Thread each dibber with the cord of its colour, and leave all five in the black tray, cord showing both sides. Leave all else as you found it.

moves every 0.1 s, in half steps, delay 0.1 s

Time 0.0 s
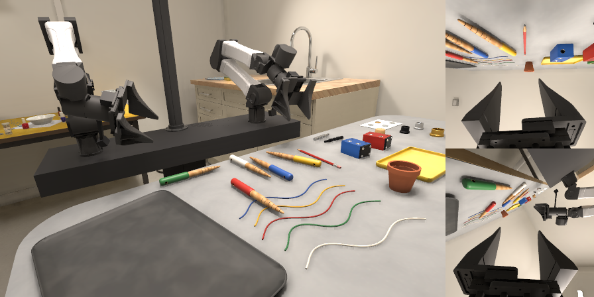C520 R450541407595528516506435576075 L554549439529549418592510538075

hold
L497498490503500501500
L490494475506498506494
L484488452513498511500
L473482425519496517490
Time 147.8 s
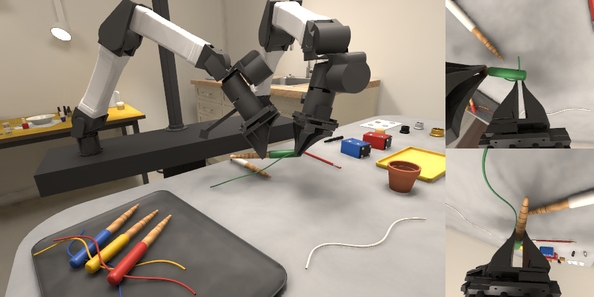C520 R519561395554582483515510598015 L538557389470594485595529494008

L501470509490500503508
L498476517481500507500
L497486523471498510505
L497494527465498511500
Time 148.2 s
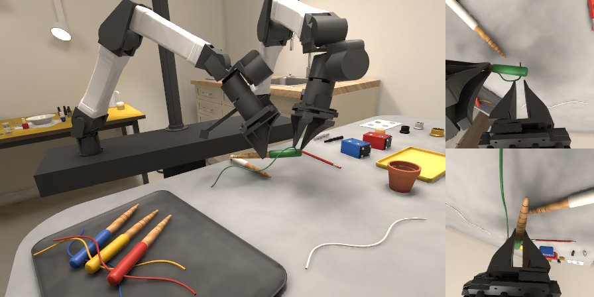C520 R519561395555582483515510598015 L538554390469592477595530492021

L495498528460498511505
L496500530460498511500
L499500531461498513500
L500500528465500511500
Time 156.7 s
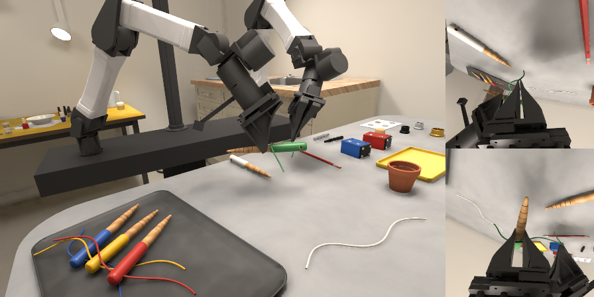C520 R517552382555582483515511598015 L541556412460570441591535481002

hold
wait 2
L498500501499502503518
hold
hold
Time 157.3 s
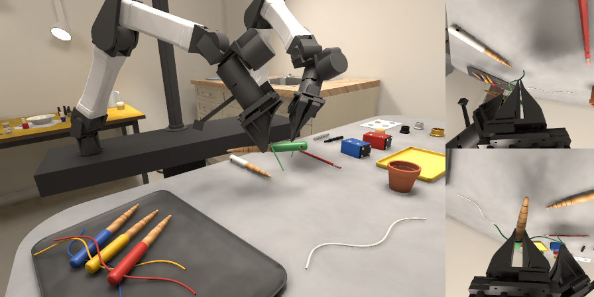C520 R517552381555582483515511598015 L541556412460570441591536480006

L498498501500500500500
hold
hold
L499500503
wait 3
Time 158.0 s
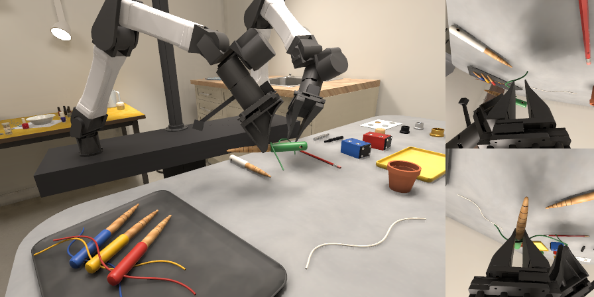C520 R517552381555582483515511598015 L541556412460570441591536480020

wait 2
R497506495501500502500 L502502496499502498500
R493510488503502501500 L507504492498506497500
R486516476507504500500 L513508483496512493500
R480522465510506501500 L517512477494516490500
R476526458512508500500 L519514473493518488500
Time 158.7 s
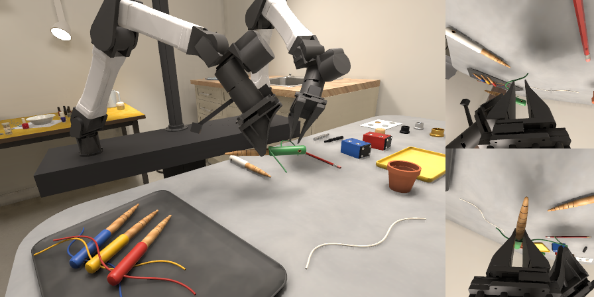C520 R515554378554583484517508598015 L542557410459570442591533475020

R475526457512508500500 L518514471493518488500
R474528455512510500500 L519516468493520488500
R473528453512510500500 L518518471493520488500
R472528456512510500500 L518516471492520486500
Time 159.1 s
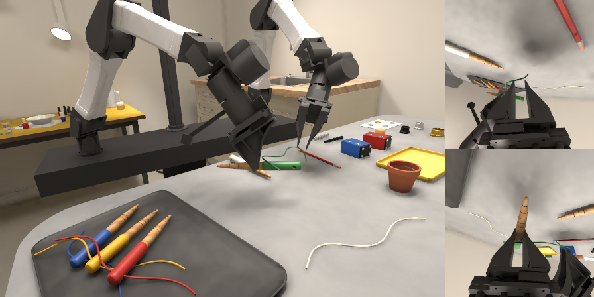C520 R510558370552584486523502597015 L546560405458571443590524463020

R471526461511510498500 L518514471495520487500
R466522469509510499500 L520516470495520487500
R460518479504508500500 L521518472495520487500
R455512489502508499500 L521518472492520486500
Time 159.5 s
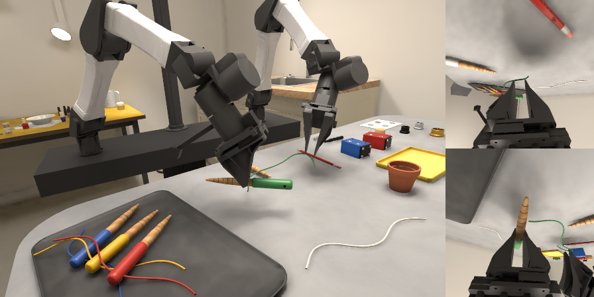C520 R504563363551585488529496596015 L550562399457572445586515452020

R452506493501508497500 L520518470494520485500
R453504495501508497500 L519516473494520485500
R454504496501508497500 L516514475495518487500
R464504498 L512512481497514490500
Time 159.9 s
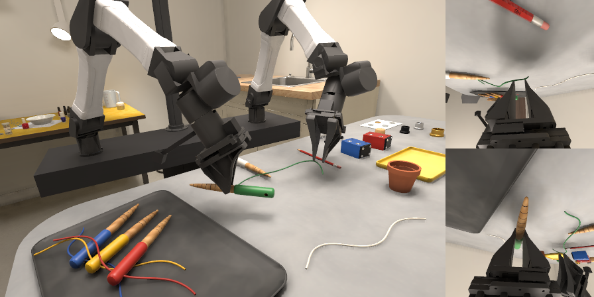C520 R495565362550586486534496594015 L553565394457573447580505441020

R474502499501504497500 L508510486498510492500
L506508494
hold
hold
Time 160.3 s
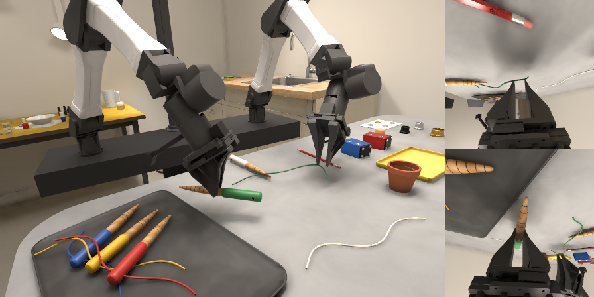C520 R490566362549586485536495593015 L554566391457574448577501436020

L502502499
hold
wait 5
R507492505499504498500 L500502500502498499500
R512490509499506498500 L501502497502494499500
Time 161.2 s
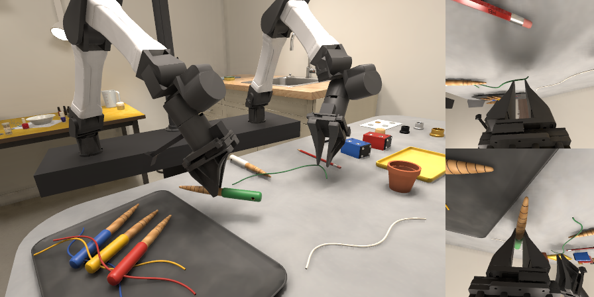C520 R490566362549586485536495593015 L554566391457574448577500436020

R517490513499512498500 L499502494502488499500
R523488519500518500500 L498504489503482498500
R527486523500522500500 L497502488503478498500
R528484525500524500500 L498500485503476498500
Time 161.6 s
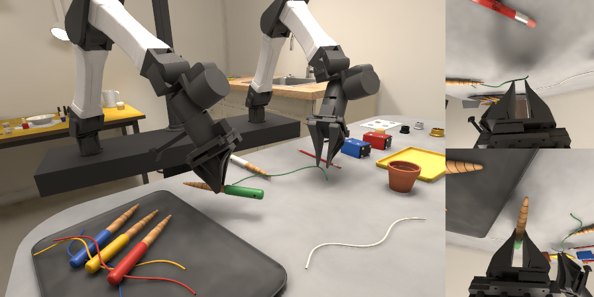C520 R492565364548586483542495591015 L554567390460574447581501441020

R526488529500522500500 L498500485503476498500
R526488529501522502500 L498502485505476497500
R526490529501524502500 L496500486505476497500
R523490528501524502500 L496500486503476498500
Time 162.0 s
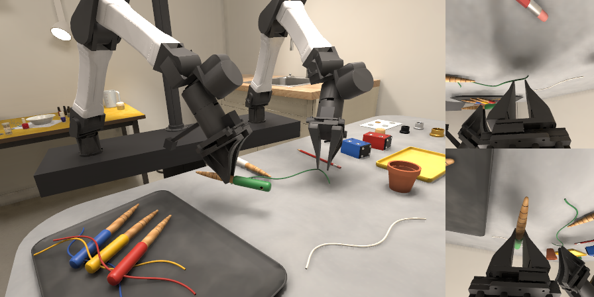C520 R497563370545586476554495584015 L553568388469577444589502454020

R520492527502524503500 L498500485503476498500
R520492527500520504500 L498500485503476498500
R516494521499518503500 L497498488503480498500
R512496514501512502500 L499498491502486499500
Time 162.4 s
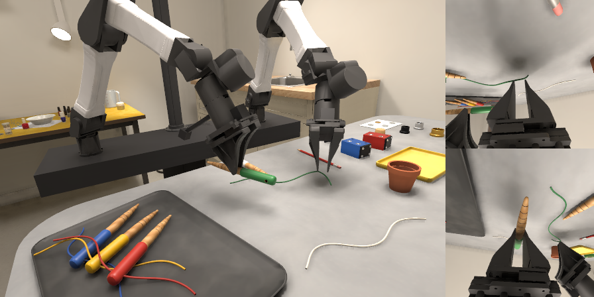C520 R501561375540587471565495575015 L553568385478579442595502468020

hold
R504498502500504500500
hold
hold
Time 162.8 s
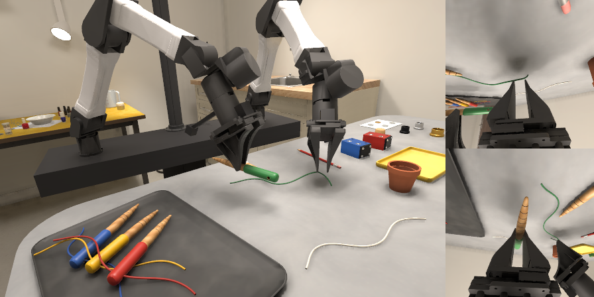C520 R503560377538587469569495572015 L552568385482579442596502473020

hold
R502502499500496500500
R504504500500488500500
R512504505500474500500
R519504505499464498500
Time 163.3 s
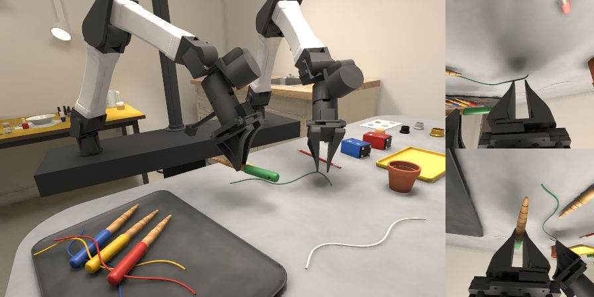C520 R503561377539587471566495575015 L552568385482579442596502473020

R522504506499458498500
R524504505499456498500
R524504505499454498500
R522506506499454498500
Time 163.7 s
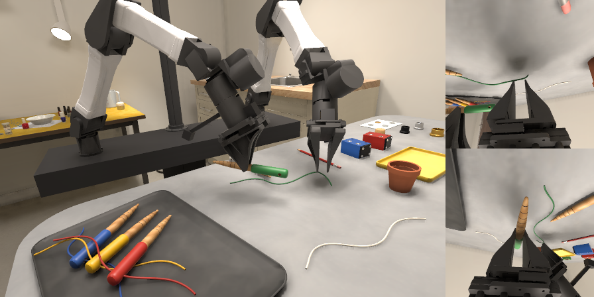C520 R507561378546587482544495590015 L552568385482579442596502473020

R518506508500454500500
R518506508502454499500
R517506506502456499500
R517508506501454497500
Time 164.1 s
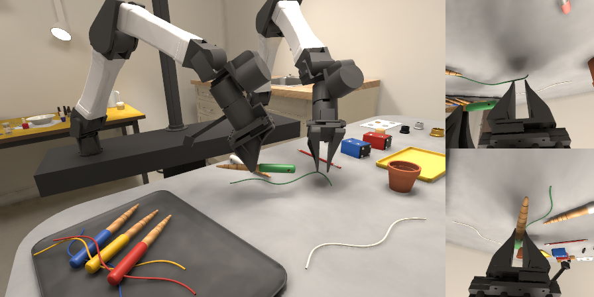C520 R511562379550587496517495598015 L552568385482579442596502473020

R516508507499454498500
R517506509500454500500
R517504509500456500500
R517506509502456499500
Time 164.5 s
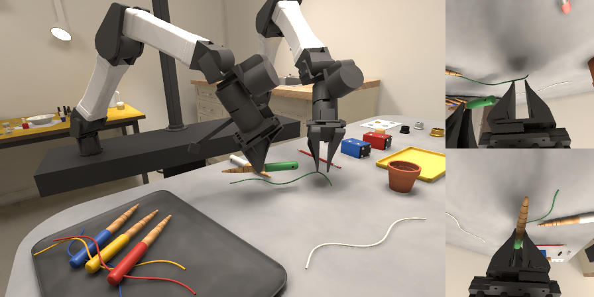C520 R514563380549586510488496599015 L552568385482579442596502473020

R514508508502456499500
R513514506502460499500
R510526506500470500500
R506540503500480500500
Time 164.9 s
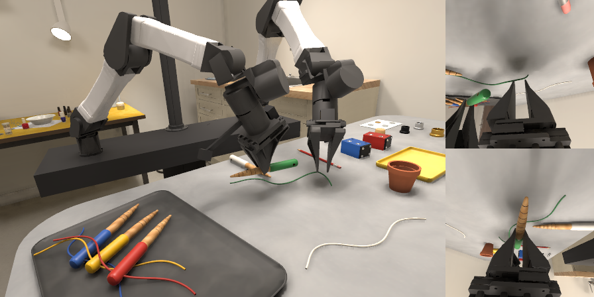C520 R516565382546586522463495593015 L552568385482579442596502473020

R501546502
R502544503
R504540502
R504536502
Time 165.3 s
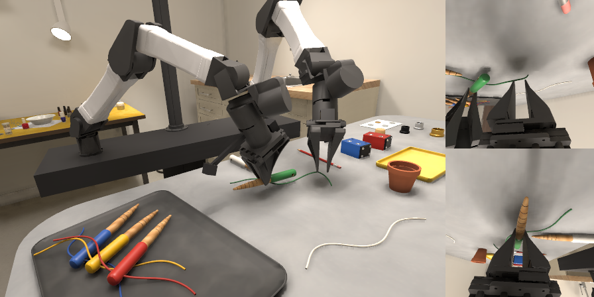C520 R517573382544587525458496591015 L552568385482579442596502473020

R503526501501498497500
R503518501
hold
hold
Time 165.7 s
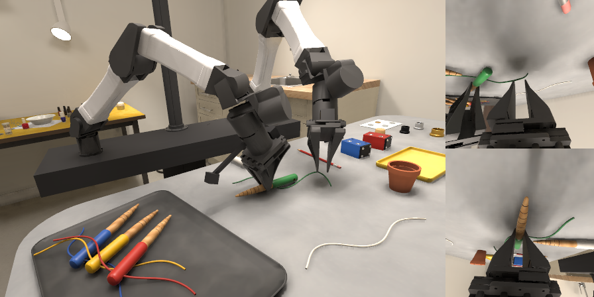C520 R518576382546585525457496590015 L552568385482579442596502473020

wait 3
R493514500 L500498496499504498500
L499496494497512499500
R493516500 L497494495497526499500
L491494496498536501500
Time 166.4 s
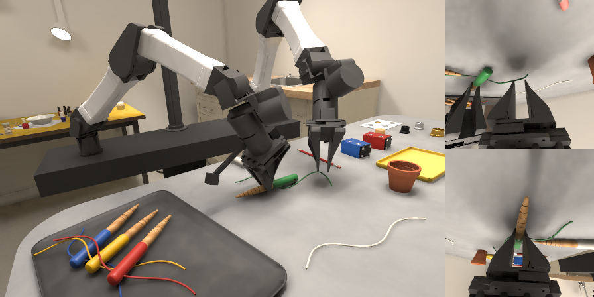C520 R518576382546585525457496590015 L552567384481579442596501470020

R491520501 L489492497498544501500
L491492496497546502500
R489522502 L489492497497546502500
L489492497497546502500
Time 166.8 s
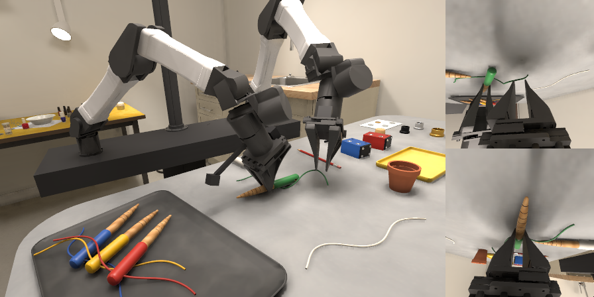C520 R518576382547585525457497590015 L551566383467578447585501447020

L489492497497546502500
L490492499497544502500
L493490500497542502500
L497488499498540504500
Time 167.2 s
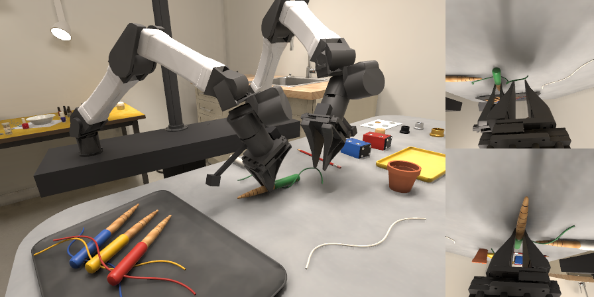C520 R519576381547584525457497590015 L550564383452577457567500426020

L505486497498532504500
L513482499499524503500
L521478500498518501500
L524476498497514502500
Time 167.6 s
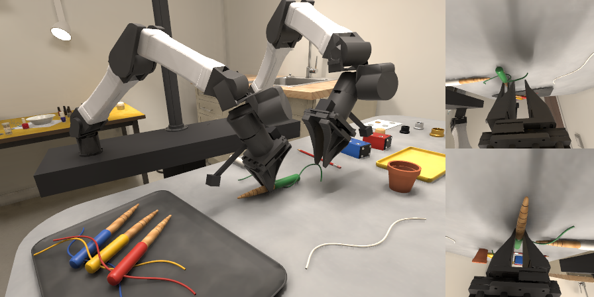C520 R519576381547584525457497590015 L551562382444576467550499413020

L524476498498512504500
L526476497498512504500
L530476496498512501500
L530478496497512499500
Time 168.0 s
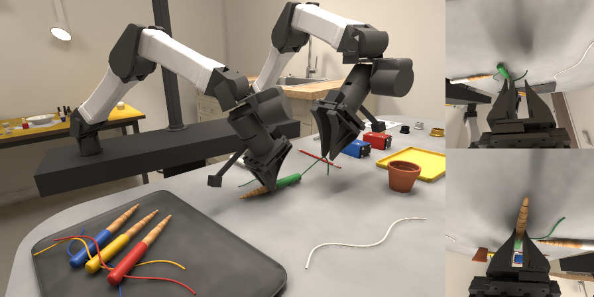C520 R520576382549584525457498590015 L554557382439574471542500409020

L525484495496510498500
L520488495
L516494495496504498500
hold
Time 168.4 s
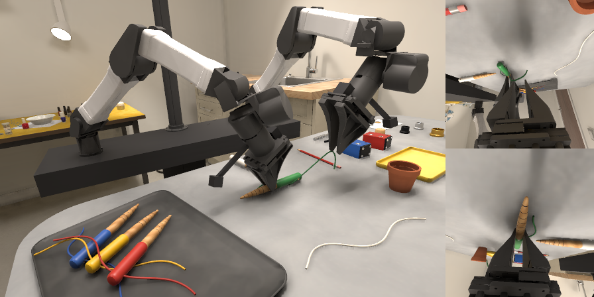C520 R520576382549583525457498590015 L558554382437573474537499407020

hold
hold
L503500498
hold
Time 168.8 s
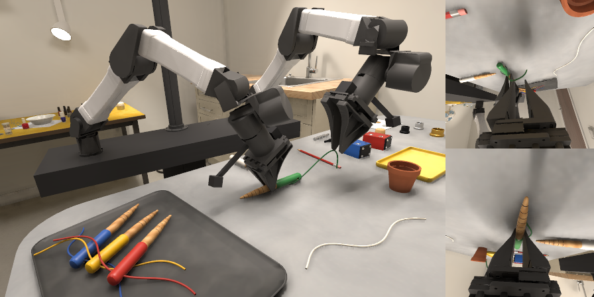C520 R520576382549584526457498590015 L559553382437573474536499407020

hold
R478520501500500512500
hold
hold
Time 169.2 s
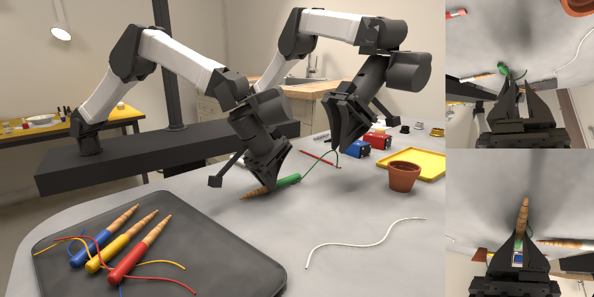C520 R520577382549584526457497590015 L559553382437573474536499407020

hold
hold
hold
hold
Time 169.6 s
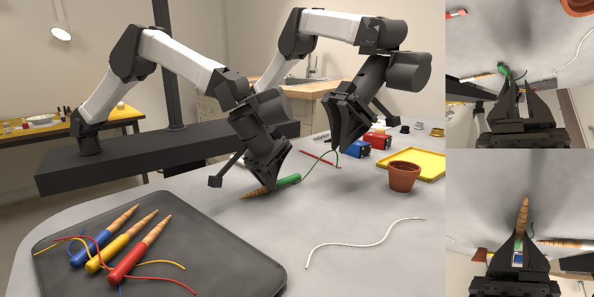C520 R520577382549584526457497590015 L559553382437573474536499407020

hold
hold
hold
hold
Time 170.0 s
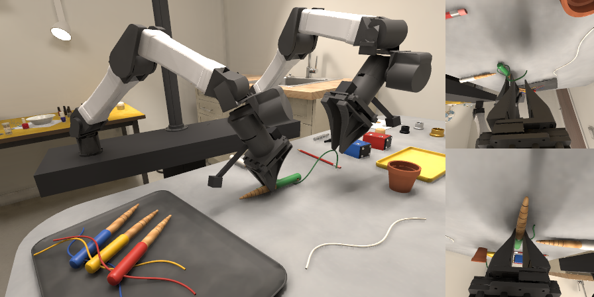C520 R520577382549584526457497590015 L559553382437573474536499407020

hold
hold
hold
hold
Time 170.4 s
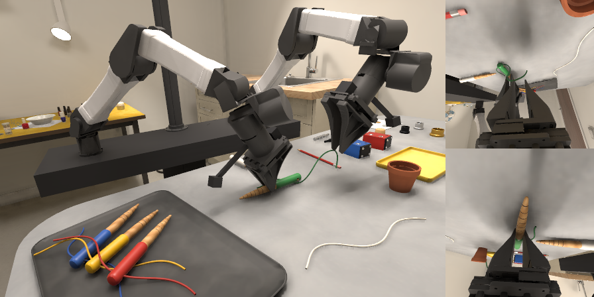C520 R520577382549584526457497590015 L559553382437573474536499407020

hold
R479508503
R479494503
R478474501
R481456499499504510500
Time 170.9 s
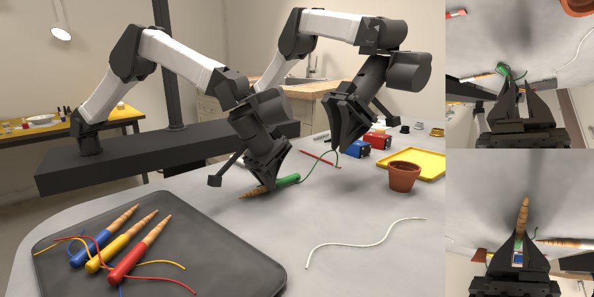C520 R519576382548584526457497590015 L559553382437573474536499407020

R485450495499512505500
R487456489498520501500
R484472488498530501500 L502502496499498498500
R480486486498538501500 L500502493499494498500
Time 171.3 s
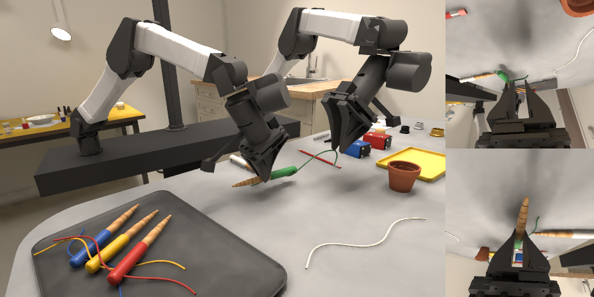C520 R516569381546586523462495593015 L559553382437573474536499407020

R481494483498544501500 L496504486501482497500
R480496481500544500500 L492504479503472498500
R480496481499544498500 L489506472503464498500
R478496482499544498500 L485508470505462497500
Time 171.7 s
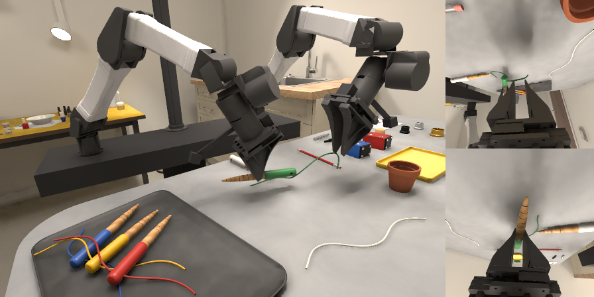C520 R512567379549587511487495599015 L558554379440574469545499411020

R478496482499544498500 L484508468505460497500
R479496480500544500500 L484508468505458497500
R477496481500544500500 L487506469505458497500
R477496481498544501500 L487506469505458497500
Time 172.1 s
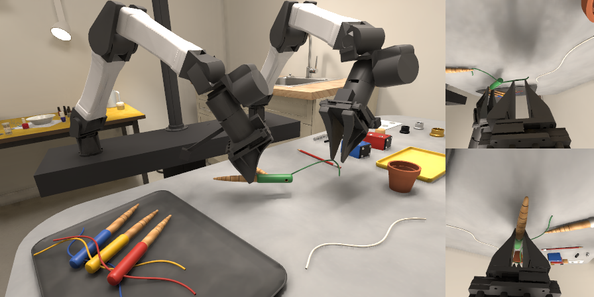C520 R508567376550587497515495599015 L555556373451576458566501425020

R477496481497544499500 L488510470503460498500
R476496479499544498500 L489516472503464498500
R476496479499546498500 L491526480502474496500
R479496480499544498500 L495534487501484497500
